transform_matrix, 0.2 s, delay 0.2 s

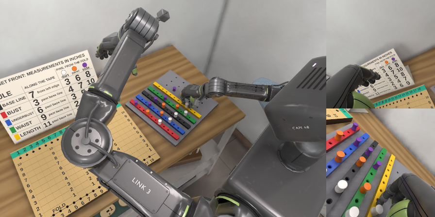R 447 -284 44, 0 0 -100, 100 -1 0, 9, tips 15 29 124, 16 62 125, 7 45 63, -10 43 56, -22 41 51. L 556 2 430, 0 0 -100, -100 0 0, 96, tips 15 12 123, 21 -106 124, 4 -106 125, -13 -107 122, -28 -104 102. Base. Camera 98 374 988, 35 -48 -81, -74 -67 7
right matrix: 0.013 1.000 0.003 0.447 1.000 -0.013 -0.002 -0.284 -0.002 0.003 -1.000 0.044; gripper: 0.009; thumb: 0.015 0.029 0.124; index: 0.016 0.062 0.125; middle: 0.007 0.045 0.063; ring: -0.010 0.043 0.056; little: -0.022 0.041 0.051
left matrix: 0.000 -1.000 -0.003 0.556 -1.000 0.000 0.002 0.002 -0.002 0.003 -1.000 0.430; gripper: 0.096; thumb: 0.015 0.012 0.123; index: 0.021 -0.106 0.124; middle: 0.004 -0.106 0.125; ring: -0.013 -0.107 0.122; little: -0.028 -0.104 0.102
base: 0.000 0.000 0.000

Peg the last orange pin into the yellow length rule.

right matrix: 0.014 1.000 0.004 0.457 1.000 -0.014 -0.003 -0.290 -0.003 0.004 -1.000 0.070; gripper: 0.014; thumb: 0.015 0.026 0.124; index: 0.015 0.067 0.125; middle: 0.007 0.044 0.070; ring: -0.010 0.041 0.063; little: -0.022 0.040 0.057
left matrix: 0.000 -1.000 -0.003 0.555 -1.000 0.000 0.003 0.003 -0.003 0.003 -1.000 0.430
